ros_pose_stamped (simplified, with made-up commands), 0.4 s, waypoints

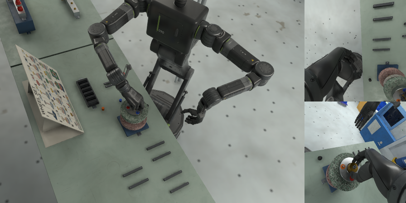R 485 65 1037, -1 0 -100, -12 99 0, 28, tips 14 26 124, 24 69 125, 6 68 124, -10 41 63, -21 39 57. L 393 320 1047, 8 -75 -66, 1 -66 75, 40, tips 15 -19 124, 21 -74 125, 4 -75 125, -12 -75 122, -28 -77 109. Base. Camera 1213 455 2294, -53 -21 -82, -52 85 11
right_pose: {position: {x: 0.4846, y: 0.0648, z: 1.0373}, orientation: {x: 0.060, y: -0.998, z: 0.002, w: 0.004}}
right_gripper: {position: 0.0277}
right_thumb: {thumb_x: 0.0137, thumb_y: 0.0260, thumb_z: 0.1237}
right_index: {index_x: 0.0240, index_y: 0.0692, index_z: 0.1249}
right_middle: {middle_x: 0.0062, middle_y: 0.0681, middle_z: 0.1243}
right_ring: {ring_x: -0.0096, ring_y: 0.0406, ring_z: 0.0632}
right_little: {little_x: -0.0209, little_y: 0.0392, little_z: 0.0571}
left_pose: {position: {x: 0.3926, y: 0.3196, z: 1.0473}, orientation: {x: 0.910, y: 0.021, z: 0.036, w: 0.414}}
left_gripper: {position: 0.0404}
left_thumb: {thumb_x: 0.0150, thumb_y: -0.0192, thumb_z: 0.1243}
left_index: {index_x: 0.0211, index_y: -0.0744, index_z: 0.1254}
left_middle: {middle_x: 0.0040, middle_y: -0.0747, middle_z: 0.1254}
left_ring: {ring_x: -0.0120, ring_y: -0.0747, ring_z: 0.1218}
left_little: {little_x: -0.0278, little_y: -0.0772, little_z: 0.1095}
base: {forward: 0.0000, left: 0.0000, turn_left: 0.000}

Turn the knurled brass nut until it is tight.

right_pose: {position: {x: 0.4836, y: 0.0662, z: 1.0373}, orientation: {x: -0.291, y: -0.957, z: 0.000, w: 0.002}}
right_gripper: {position: 0.0129}
right_thumb: {thumb_x: 0.0175, thumb_y: 0.0382, thumb_z: 0.1213}
right_index: {index_x: 0.0229, index_y: 0.0630, index_z: 0.1239}
right_middle: {middle_x: 0.0063, middle_y: 0.0630, middle_z: 0.1236}
right_ring: {ring_x: -0.0096, ring_y: 0.0405, ring_z: 0.0583}
right_little: {little_x: -0.0206, little_y: 0.0392, little_z: 0.0535}
left_pose: {position: {x: 0.3924, y: 0.3201, z: 1.0472}, orientation: {x: 0.909, y: 0.021, z: 0.036, w: 0.414}}
left_gripper: {position: 0.0400}
left_thumb: {thumb_x: 0.0151, thumb_y: -0.0191, thumb_z: 0.1243}
left_index: {index_x: 0.0210, index_y: -0.0738, index_z: 0.1253}
left_middle: {middle_x: 0.0040, middle_y: -0.0748, middle_z: 0.1254}
left_ring: {ring_x: -0.0120, ring_y: -0.0745, ring_z: 0.1217}
left_little: {little_x: -0.0278, little_y: -0.0774, little_z: 0.1095}
base: {forward: 0.0000, left: -0.0001, turn_left: 0.000}
